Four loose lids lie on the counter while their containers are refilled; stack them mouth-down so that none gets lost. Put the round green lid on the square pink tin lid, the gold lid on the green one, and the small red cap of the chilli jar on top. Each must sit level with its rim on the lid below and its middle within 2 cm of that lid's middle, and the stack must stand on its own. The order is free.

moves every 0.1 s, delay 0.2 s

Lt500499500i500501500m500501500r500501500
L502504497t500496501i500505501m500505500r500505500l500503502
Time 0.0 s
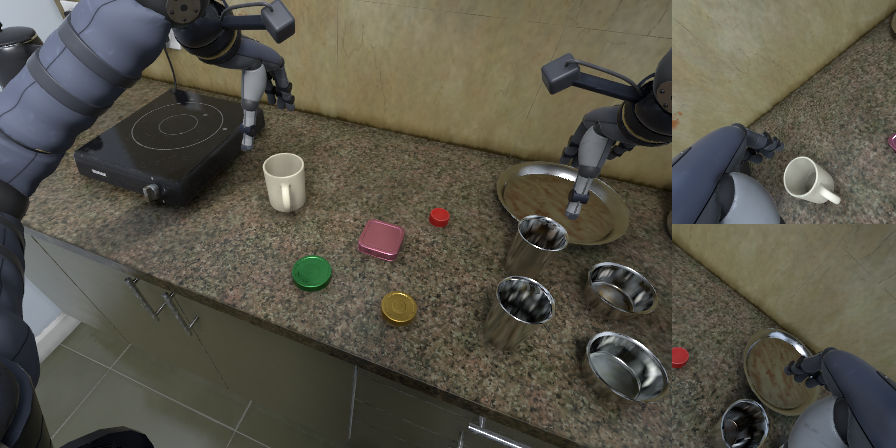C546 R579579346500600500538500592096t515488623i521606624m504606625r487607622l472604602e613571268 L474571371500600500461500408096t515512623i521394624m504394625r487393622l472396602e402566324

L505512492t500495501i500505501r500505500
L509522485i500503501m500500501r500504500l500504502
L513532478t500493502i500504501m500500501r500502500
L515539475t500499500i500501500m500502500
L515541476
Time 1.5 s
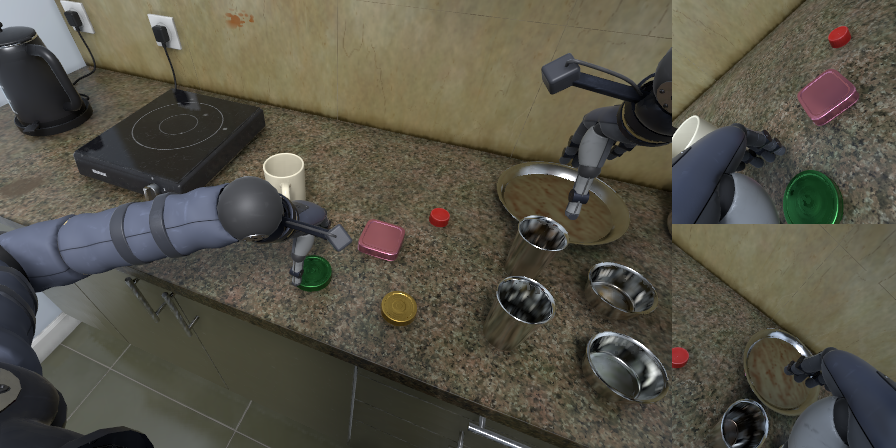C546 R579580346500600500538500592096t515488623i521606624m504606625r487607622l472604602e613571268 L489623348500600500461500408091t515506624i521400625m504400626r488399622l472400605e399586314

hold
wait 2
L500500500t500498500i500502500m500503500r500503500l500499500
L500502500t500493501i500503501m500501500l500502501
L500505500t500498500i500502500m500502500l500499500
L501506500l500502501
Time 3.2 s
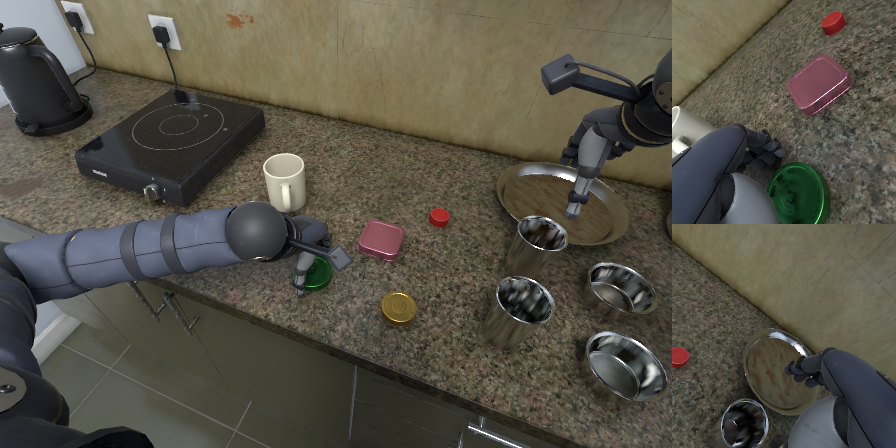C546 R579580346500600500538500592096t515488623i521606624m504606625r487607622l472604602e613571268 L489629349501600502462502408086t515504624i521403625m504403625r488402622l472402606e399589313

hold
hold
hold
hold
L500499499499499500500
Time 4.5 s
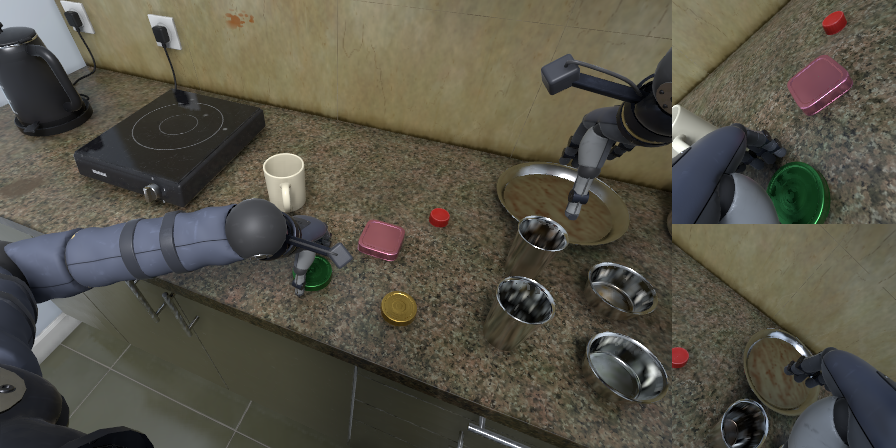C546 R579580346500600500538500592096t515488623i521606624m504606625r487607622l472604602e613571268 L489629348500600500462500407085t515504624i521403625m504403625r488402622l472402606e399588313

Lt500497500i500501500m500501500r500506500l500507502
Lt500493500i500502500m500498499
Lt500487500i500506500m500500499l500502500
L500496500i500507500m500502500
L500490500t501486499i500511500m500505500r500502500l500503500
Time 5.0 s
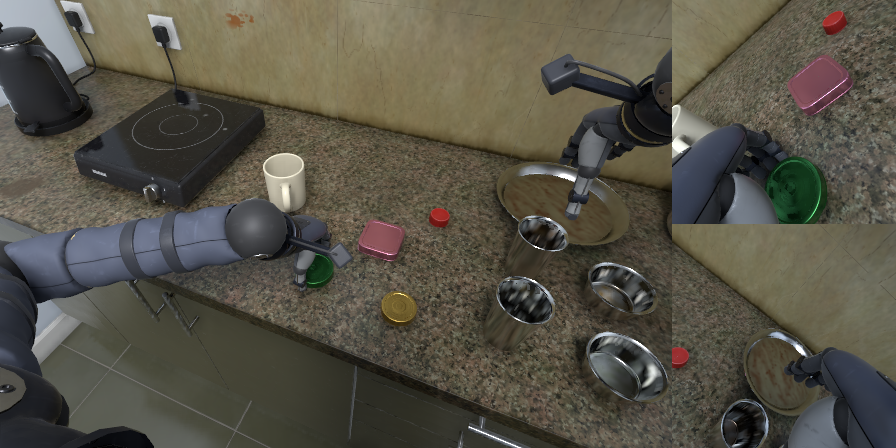C546 R579580346500600500538500592096t515488623i521606624m504606625r487607622l472604602e613571268 L489629348500600500462500407067t515493624i521411625m504412625r488415622l473412609e399588313

L503482502i499512500r500503500
L510475505m500505500
L521474511l500501500
L533480518
L541488522
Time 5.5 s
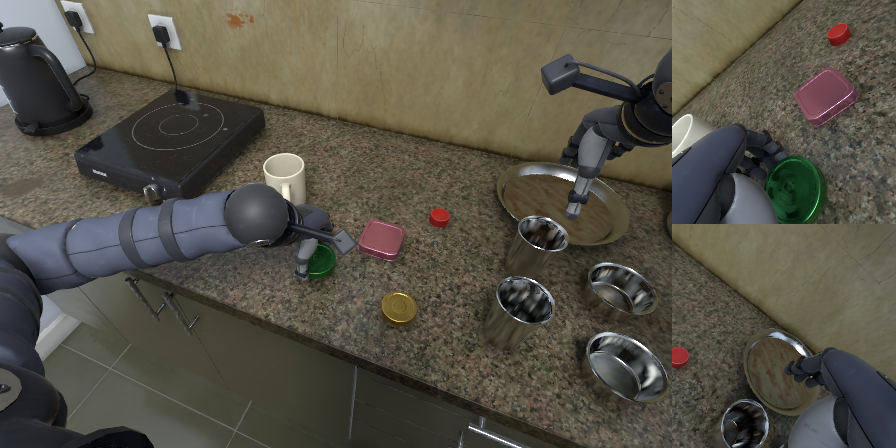C546 R579580346500600500538500592096t515488623i521606624m504606625r487607622l472604602e613571268 L492620350500600500462500407065t515492624i521411625m504413625r488418622l473416609e405588318

L544495524500501501500
L542500523
L537502520e536500513
L527504515
L517506510
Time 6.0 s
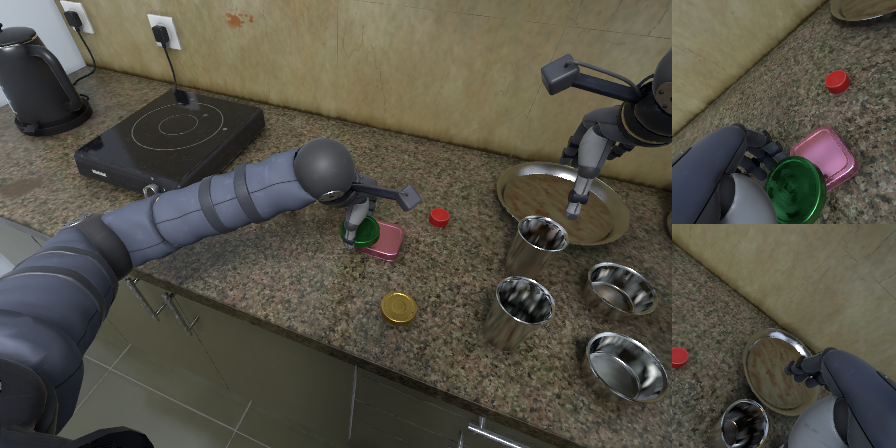C546 R579580346500600500538500592096t515488623i521606624m504606625r487607622l472604602e612571268 L515616363499600499461499408065t515492624i521411625m504413625r488418622l473416609e429590328

L509506505
hold
hold
hold
L500506500
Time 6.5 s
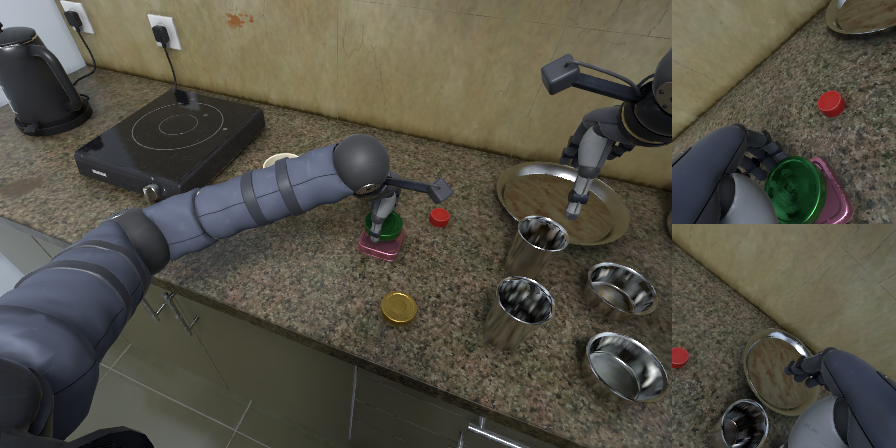C546 R579580346500600500538500592096t515488623i521606624m504606625r487607622l472604602e613571268 L520618366499600500461500408065t515492624i521411625m504413625r488418622l473416609e433591329

L500513500500500499500
L500514499
L500511499
L500507500
L500504500
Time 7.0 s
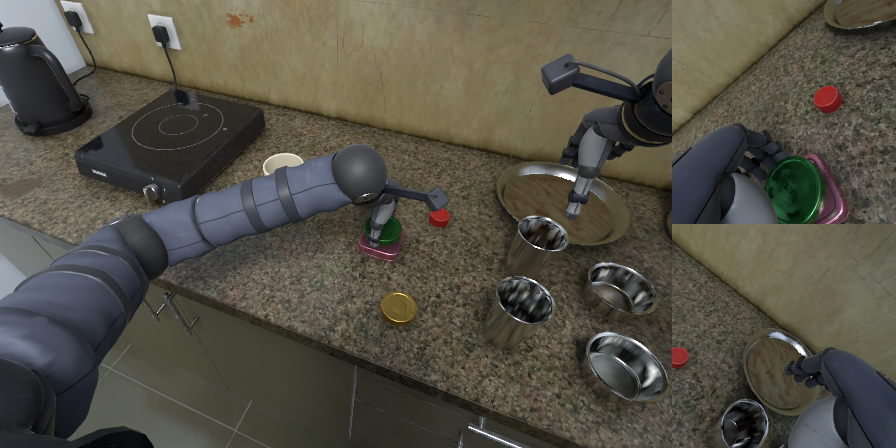C546 R579580346500600500538500592096t515488623i521606624m504606625r487607622l472604602e613571268 L520623365500600500461500408065t515492624i521411625m504413625r488418622l473416609e433593327

hold
hold
L500499500t501489500i500508500m500503500
Lt500496500i500503500m500501500
L500498500t500501500i500499500m500499500r500499500l500499500
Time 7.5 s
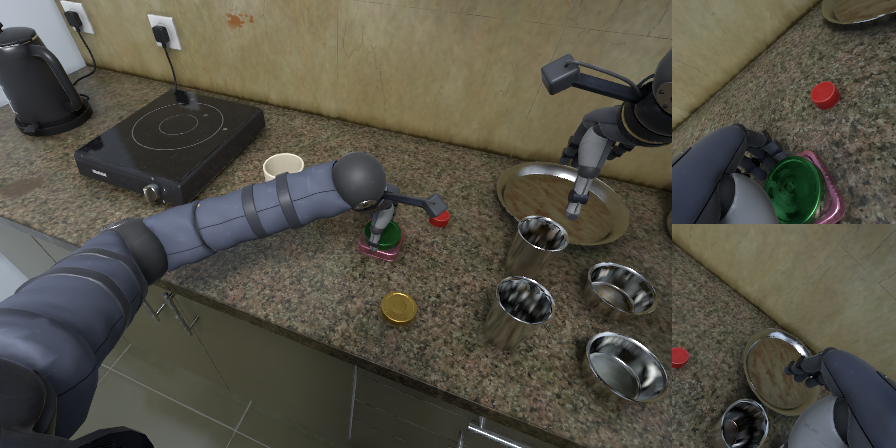C546 R579580346500600500538500592096t515488623i521606624m504606625r487607622l472604602e613571268 L520624366500600500461500408065t515492624i521411625m504413625r488418622l473416609e432594327

L500496500t500502500i500498500m500498500r500497500l500497500
L500491500t500503500i500497500m500496500r500496500l500497500
L500487498t500504500i500496500m500495500r500495500l500496500
L501484488t500508500i500493500m500493500r500488500l500492498
L503483476i500496500
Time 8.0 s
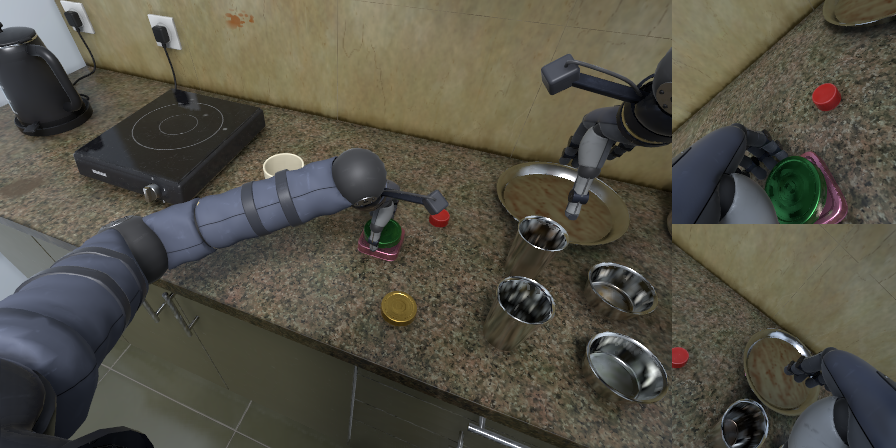C546 R579580346500600500538500592096t515488623i521606624m504606625r487607622l472604602e613571268 L520622365501600500461500408071t515495624i521408625m504410625r488415622l472413609e433592328

L504487463i500499500l500493497
L505493454
L505500450e509507497
L505503450
L504507457
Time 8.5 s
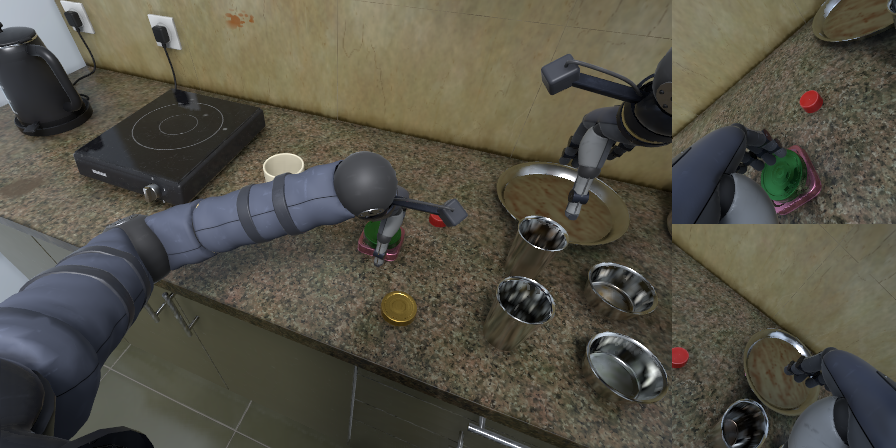C546 R579580346500600500538500592096t515488623i521606624m504606625r487607622l472604602e613571268 L522615348501600500461501408083t515503624i521404625m504404625r488404622l472403606e436594327

L504511465l500501500
L502513479
L501513490l500500501
L500508497l500499500
hold
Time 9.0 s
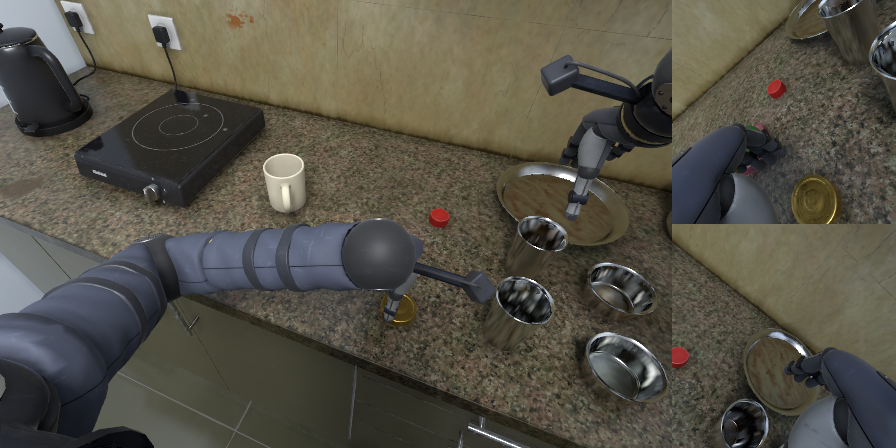C546 R579580346500600500538500592096t515488623i521606624m504606625r487607622l472604602e612572268 L523621330501600500462500408083t515503624i521404625m504404625r488404622l472404606e439600324

hold
hold
L501506499t500494500i500505500m500505500r500505500l500501501
L502511498
L502513499t500499500i500501500m501500500l500503501
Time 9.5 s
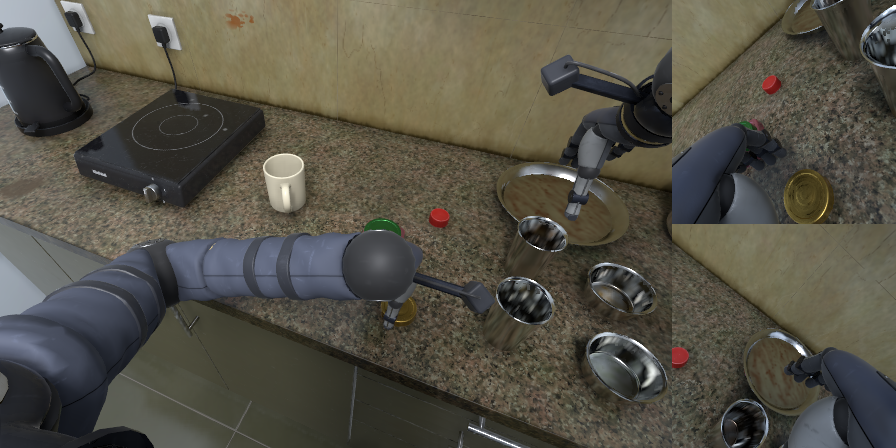C546 R579580346500600500538500592096t515488623i521606624m504606625r487607622l472604602e613572268 L524623329500600500461500408081t515501624i521405625m504405625r488405622l472403606e439601324

L502512500t500494500i500503500m500502500l500503501
L501510500t500499500i500501500r500501500l500502501
L500506500
hold
hold
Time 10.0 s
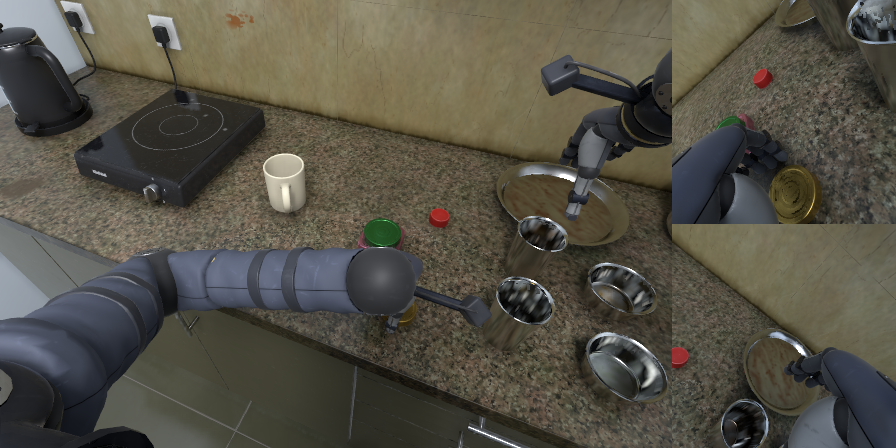C546 R579580346500600500538500592096t515488623i521606624m504606625r487607622l472604602e613572268 L524629329500600500461500408071t515496624i521410625m504410625r488409622l473409608e438603322

L500500500
hold
Lt500496500i500504500m500504500r500504500l500504501
Lt500488500i500512500m500512500r500512500l500512501
Lt500488500i500512500m500512500r500512500
Lt500497500i500501500m500501500r500505500l500503500
Lt500493500i500502500m500499500r500502500l500501500
Lt501487499i500505500m500500499
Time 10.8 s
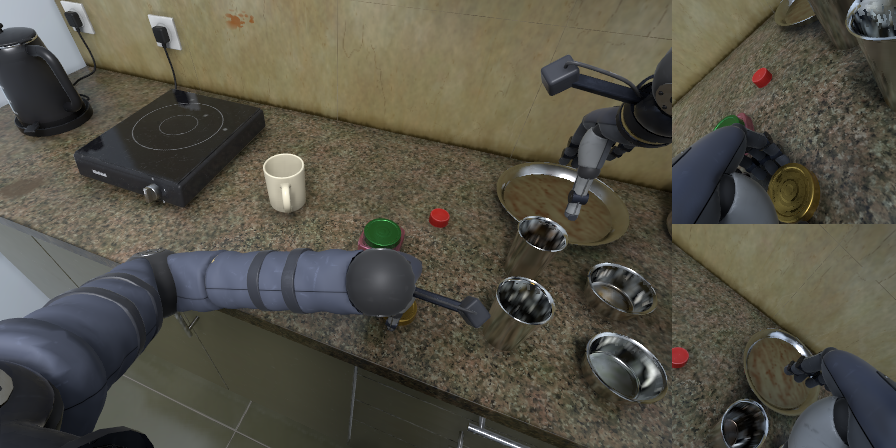C546 R579580346500600500538500592096t515488623i521606624m504606625r487607622l472604602e613572268 L524629329500600500461500408055t515489624i521418626m504420626r488420622l473419609e438603322

L500499499t501487498i500508499m500503499
L500494499t501487498i500511499m500505499r500503500l500502500
L500488500m500506499r500503500l500503500e503493506
L499479503t500487498i499511499r500503500
L499473508
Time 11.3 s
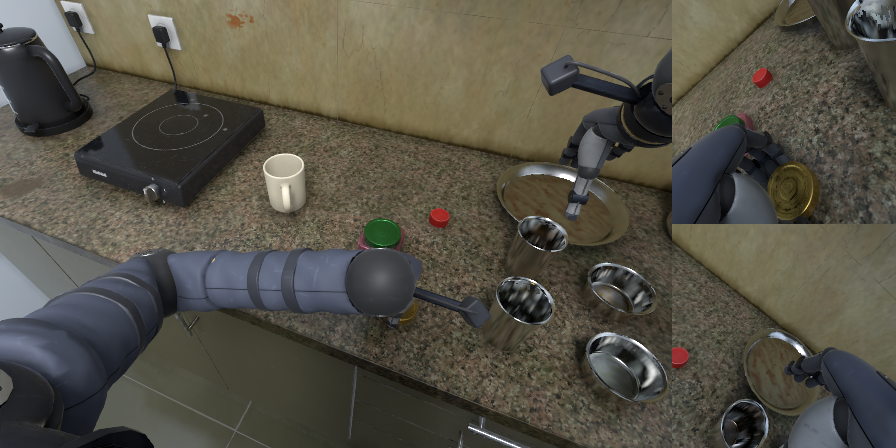C546 R579580346500600500538500592096t515488623i521606624m504606625r487607622l472604602e613572268 L524627329501600500461500408053t515486624i521417625m504418625r488422622l473420609e439602323

L498471518
L497474529
L496482538
L496491542
L496497544
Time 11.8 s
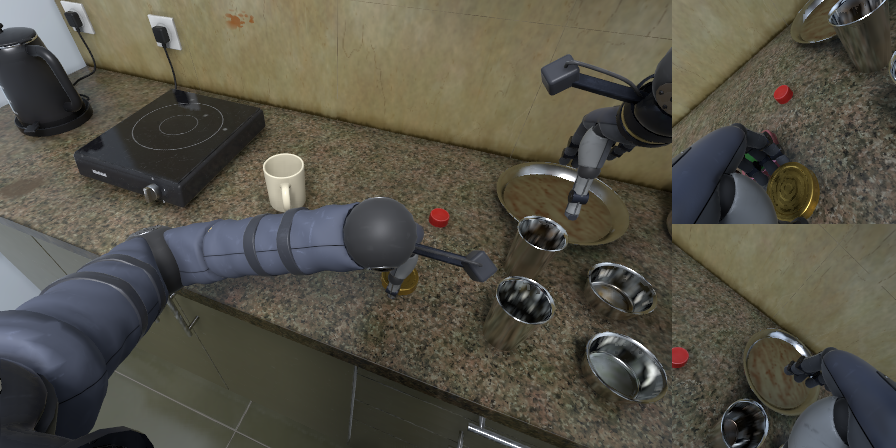C546 R579580346500600500538500592096t515488623i521606624m504606625r487607622l472604602e613571268 L523614339500600500461500408053t515486624i521418625m504419625r488424622l473422609e439594328

L495500543
L496502538e494491504
L496503532
L497505522
L499505513
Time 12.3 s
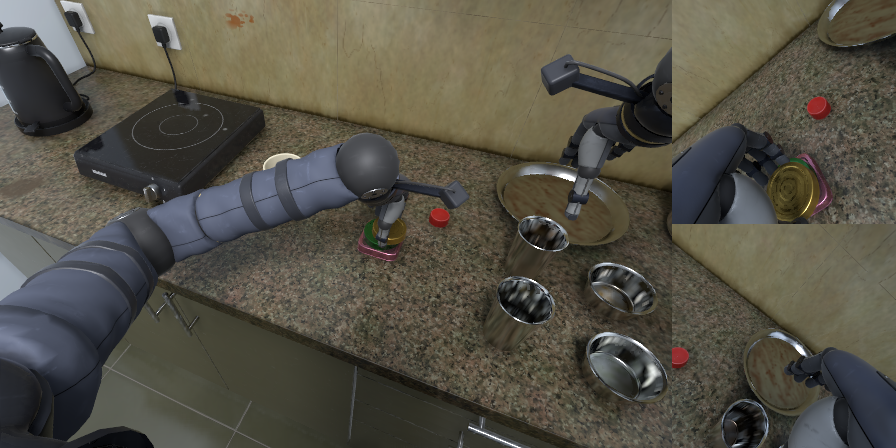C546 R579580346500600500538500592096t515488623i521606624m504606625r487607622l472604602e613571268 L521613361500600500461500408053t515486624i521418625m503419625r488424622l473422609e435590330

L500503505
L500501501
hold
hold
L499507499500500501500
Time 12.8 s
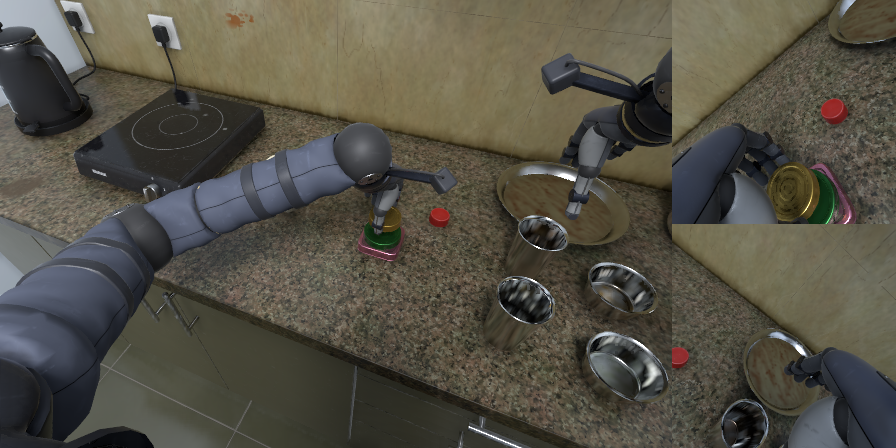C546 R579580346500600500538500592096t515488623i521606624m504606625r487607622l472604602e613571268 L521614366500600500461500408053t515486624i521418625m503419625r488424622l473422609e435590330

L499513498
L499514498
L499510499
L500506500
L500504500
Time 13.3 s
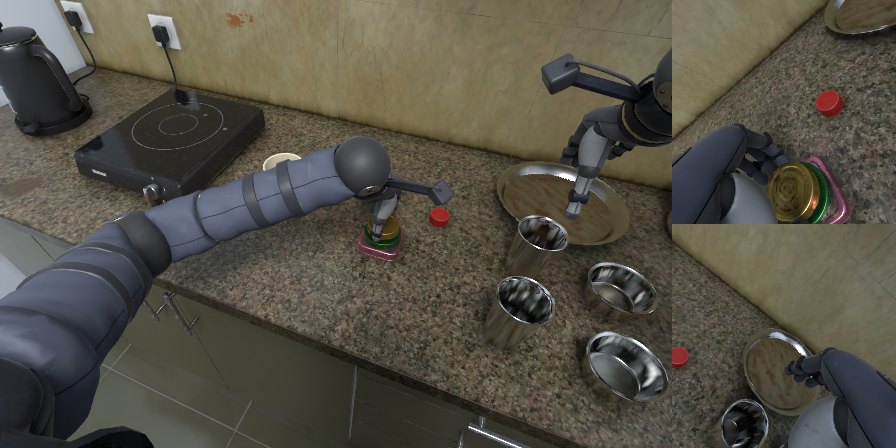C546 R579580346500600500538500592096t515488623i521606624m504606625r487607622l472604602e613571268 L520619365500600500461500408053t515486624i521418625m503419625r488424622l473422609e434592328

hold
L500501499
hold
hold
Lt501489499i500507500m501503500
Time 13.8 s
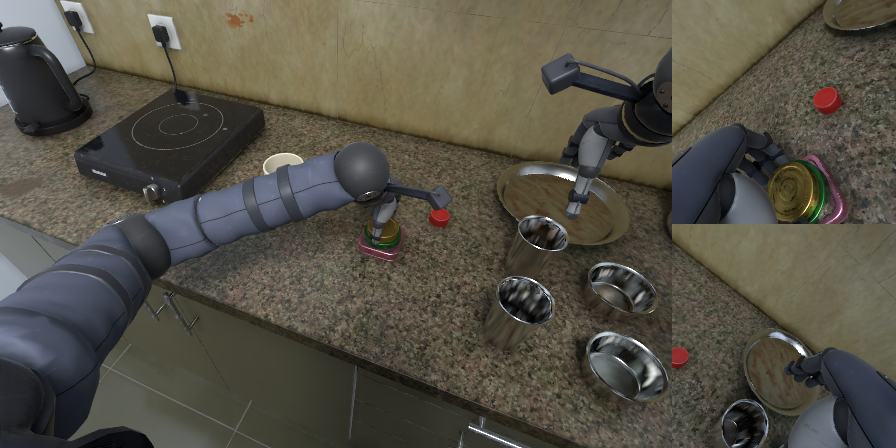C546 R579580346500600500538500592096t515488623i521606624m504606625r487607622l472604602e613571268 L520621365500600500461500408053t515486624i521418625m503419625r488424622l473422609e434592328

L500499500t500496500i500503500m500501500
L500498500t500501500i500499500m500499500r500499500l500499500
L500497500t500502500i500498500m500498500r500497500l500497500
L500492500t500503500i500497500m500497500r500496500l500496500
L502487500t500504500i500496500m500496500r500495500l500495500
L510483504t500509500i500493500m500493500r500487500l500488499
L520483510t500507500i500496500
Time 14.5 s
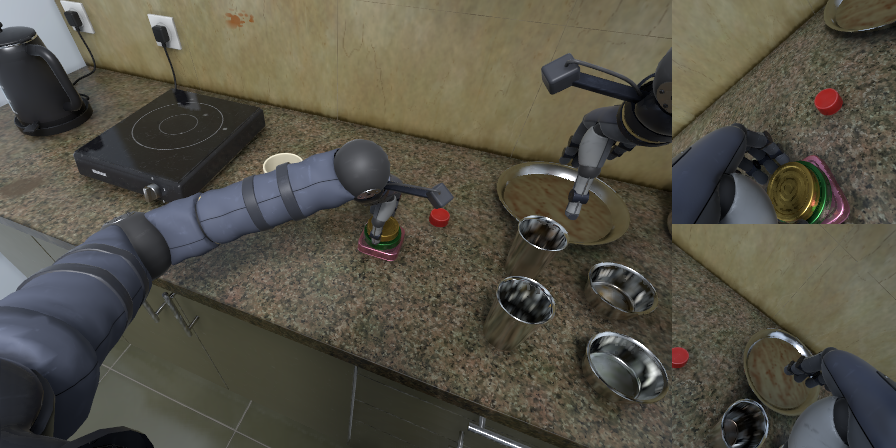C546 R579580346500600500538500592096t515488623i521606624m504606625r487607622l472604602e613571268 L520618365499600500461500408059t515489624i521415625m504416625r488421622l473419609e434591329

L531488516i500498500
L540494519
L544500521
L543506520e542490502
L534514516
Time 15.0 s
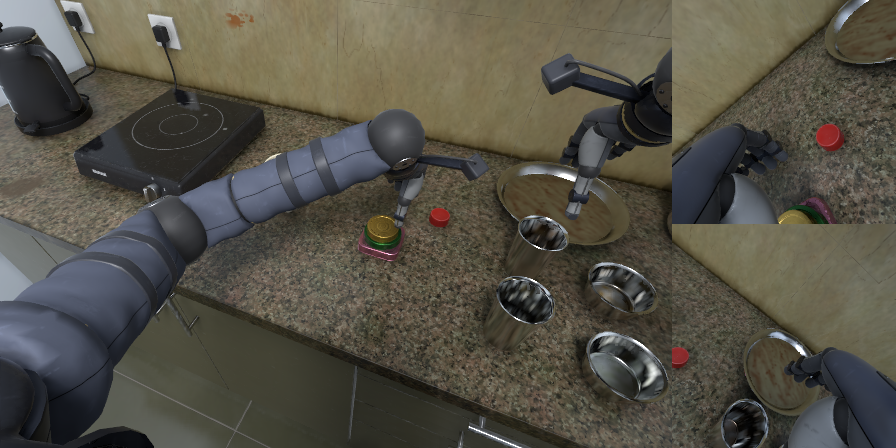C546 R579580346500600500538500592096t515488623i521606624m504606625r487607622l472604602e613571268 L535612372499600499461499408072t515497624i521410625m504410625r488409622l473409609e453587332

L524519512
L513519507
L505515503
L501509500
hold
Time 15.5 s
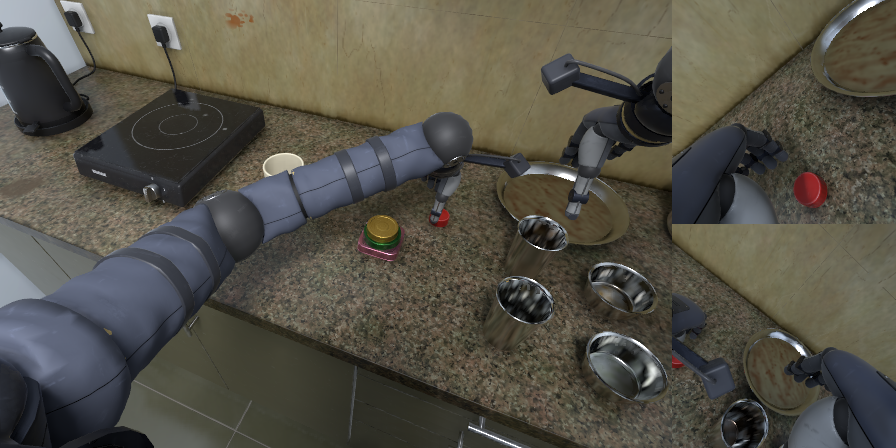C546 R579580346500600500538500592096t515488623i521606624m504606625r487607622l472604602e612571268 L549620379499600499461499408072t515497624i521410625m504410625r488409622l473409609e464586331

hold
hold
L503505502t500493500i500508500m500505500r500508500l500505501
L505511503i500510500r500510500l500505501
L504514501t500494500i500505500m500505500r500505500l500503500
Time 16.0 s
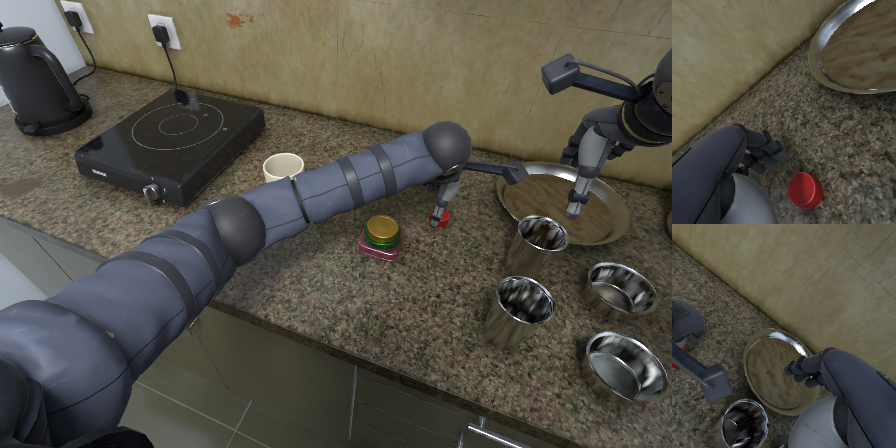C546 R579580346500600500538500592096t515488623i521606624m504606625r487607622l472604602e613571268 L550622379500600500461500408071t515497624i521410625m504410625r488409622l473409609e465587331

L501513500t500495500i500503500m500505500r500504500l499499499
L500509500i500502500m500505500l499497498
L500505500m500501500l499500498
L500503500t501492500i500505500m500501500
Lt500497500i500502500m500501500l499500498
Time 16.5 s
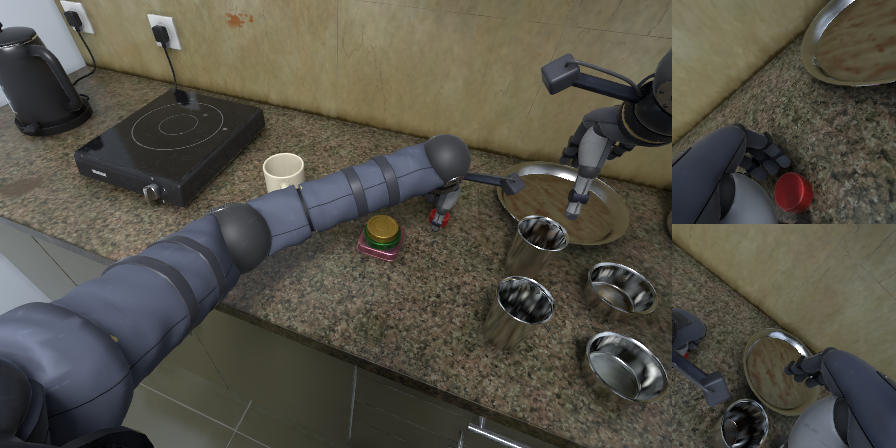C546 R579580346500600500538500592096t515488623i521606624m504606625r487607622l472604602e613571268 L551628380500600500461500408054t515488624i521419625m504418625r488419622l473417611e466589329

Lt500501500i500499500
hold
Lt500497500i500505500m500504500r500504500l500505500
Lt500488500i500512500m500512500r500512500l500513500
Lm500512500r500512500
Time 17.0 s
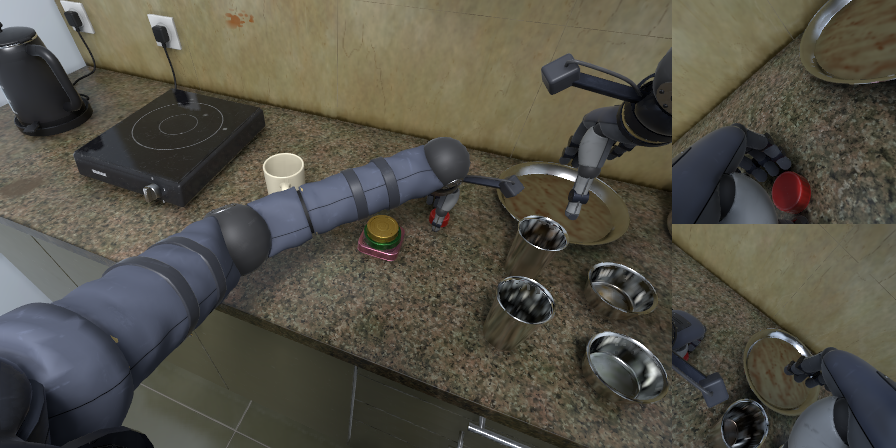C546 R579580346500600500538500592096t515488623i521606624m504606625r487607622l472604602e613571268 L551628380500600500461500408051t515486624i521420626m504419625r488419622l472417609e466589329

Lt500497500i500506500m500505500r500505500l500506500
Li500503500r500506500l500505500
Lt501494499i500505499
Lt501487497i500507498m500502499
Lt502484497i499508498m500503499
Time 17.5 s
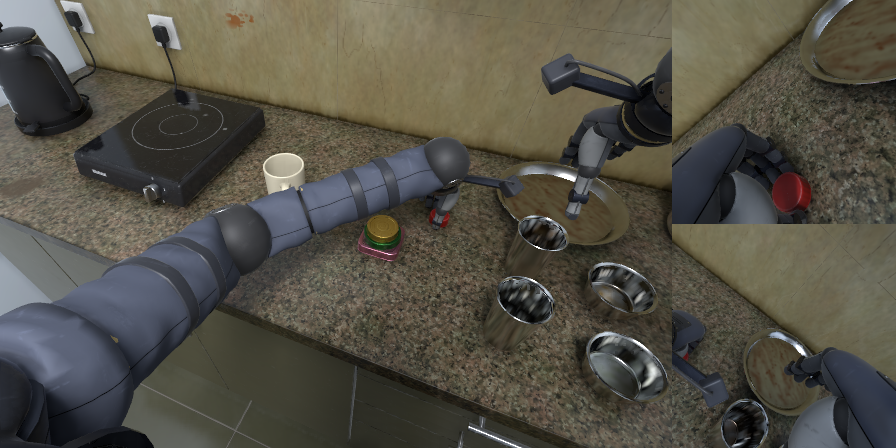C546 R579580346500600500538500592096t515488623i521606624m504606625r487607622l472604602e613571268 L551628380500600500461500408035t515480625i521429626m504429625r488432622l472431609e466589329

L500498500t501486497i499509498
L500493500i499511497m501504499r500501500l500501500
L500486499
L497475498t502487497
L492466496
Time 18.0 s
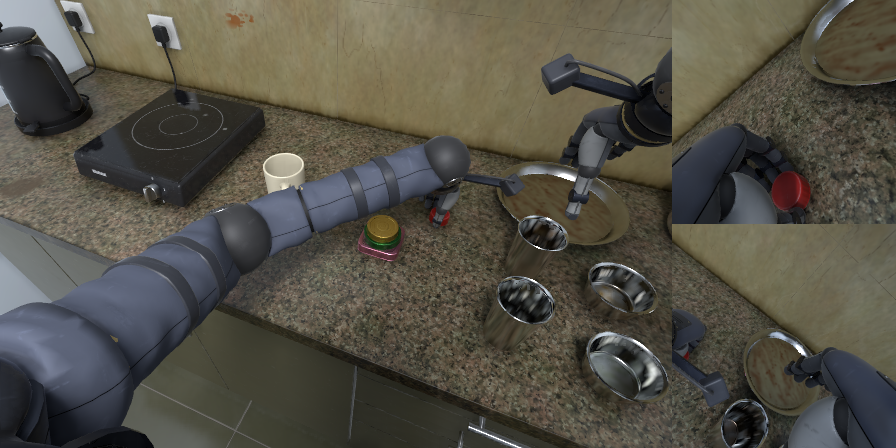C546 R579580346500600500538500592096t515488623i521606624m504606625r487607622l472604602e613571268 L551627380500600500461500408032t515477624i521429626m504430625r488435622l472433609e466588330

L480463491e480488509
L468467485
L458478481
L453491478
L455500479
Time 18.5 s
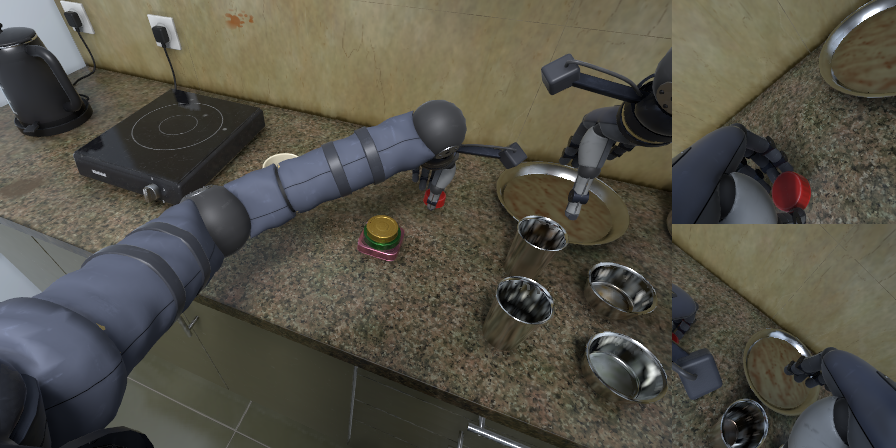C546 R579580346500600500538500592096t515488623i521606624m504606625r487607622l472604602e612571268 L541610375500600501461500408032t515477624i521429625m504430625r488436622l472434609e453585333

L463504482
L474506487499500500500
L484507492
L493505497
L498502499
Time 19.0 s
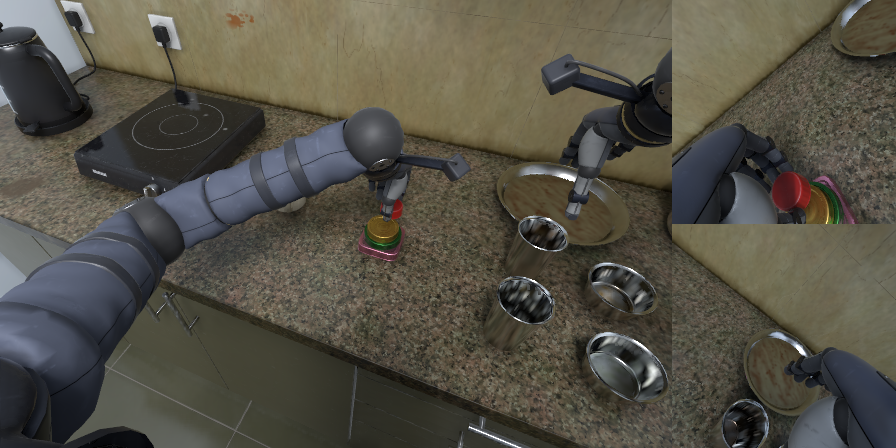C546 R579580346500600500538500592096t515488623i521606624m504606625r487607622l472604602e613571268 L522610366500600500462500408032t515477624i521429625m504430625r488436622l472434609e436589330

hold
hold
L500506500
L500513500
L499514500
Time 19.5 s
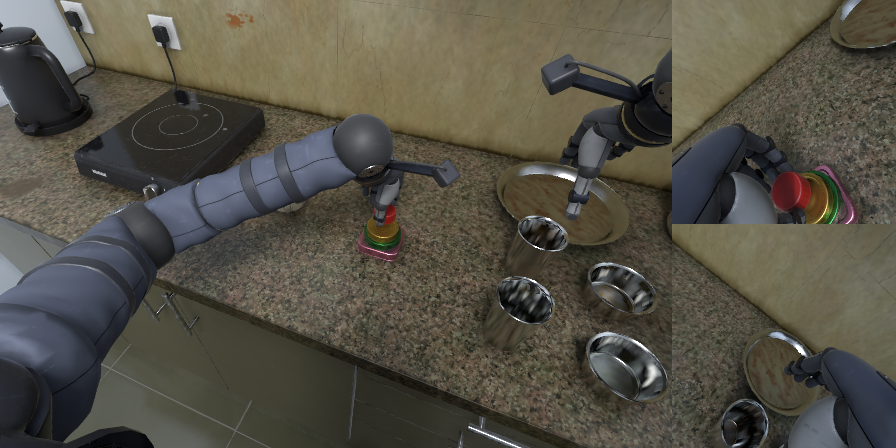C546 R579580346500600500538500592096t515488623i521606624m504606625r487607622l472604602e613571268 L521612365500600500461500408032t515477624i521429625m504430625r488436622l472434609e435590330

L500511500
L500507500
L500504500
hold
hold
